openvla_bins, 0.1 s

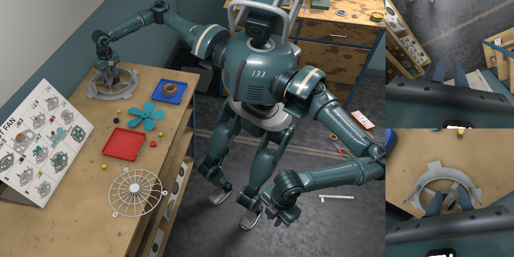R -392 -246 1485, 1 66 75, -74 51 -44, 36. L 253 283 966, 2 66 75, 59 60 -54, 20. Base. Camera 1065, -2 -66 -75

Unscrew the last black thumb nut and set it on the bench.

126 116 134 128 138 139 84 128 128 128 128 128 128 46 128 128 128
